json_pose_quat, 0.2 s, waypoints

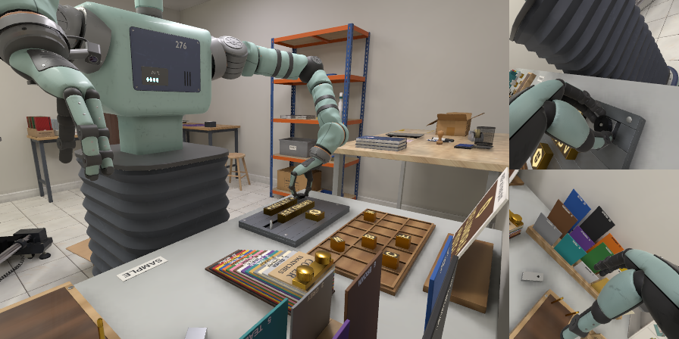R 381 -314 247, 0 0 -100, 100 0 0, 81, tips 13 -10 103, 18 89 104, 3 90 105. L 268 312 36, -1 0 -100, 47 88 0, 20, tips 12 -20 104, 21 -52 106, 6 -54 106. Base. Camera 713 -420 303, -64 74 -22, 76 65 0
{"right": {"position": [0.381, -0.314, 0.247], "rotation": [0.001, 0.706, 0.708, 0.002], "gripper": 0.081, "thumb": [0.013, -0.010, 0.103], "index": [0.018, 0.089, 0.104], "middle": [0.003, 0.090, 0.105]}, "left": {"position": [0.268, 0.312, 0.036], "rotation": [0.003, -0.243, -0.970, 0.002], "gripper": 0.020, "thumb": [0.012, -0.020, 0.104], "index": [0.021, -0.052, 0.106], "middle": [0.006, -0.054, 0.106]}, "base": [0.000, 0.000, 0.000]}

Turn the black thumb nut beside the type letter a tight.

{"left": {"position": [0.269, 0.314, 0.034], "rotation": [0.000, -0.358, -0.934, 0.002], "gripper": 0.001, "thumb": [0.018, -0.062, 0.083], "index": [0.017, -0.030, 0.095], "middle": [0.004, -0.034, 0.095]}, "base": [0.000, 0.000, 0.001]}
